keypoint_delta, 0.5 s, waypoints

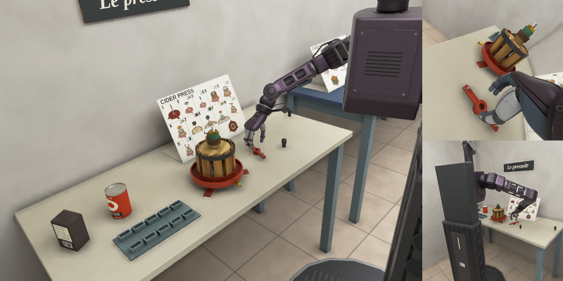R 127 618 1132, 0 100 -1, -80 -1 -60, 44, tips 13 12 104, 20 68 106, 5 68 106, -9 34 55, -18 33 50. Base. Camera 670, -4 47 88, 100 8 0

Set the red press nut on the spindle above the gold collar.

R500518501505500505497501500t500500500i500500500m500500500r500500500l500500500 B500500500
